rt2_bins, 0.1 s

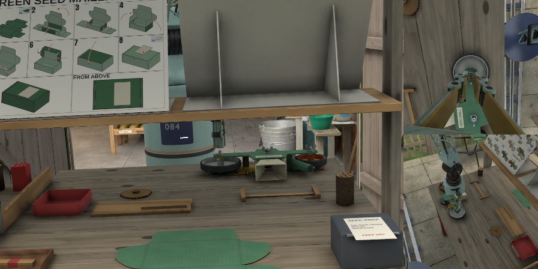R 568 165 958, 1 0 -100, -98 22 -1, 14. Camera 2398 171 1363, -98 -3 -21, -2 100 -5

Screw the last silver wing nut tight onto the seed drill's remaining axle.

0 128 128 125 128 128 128 255
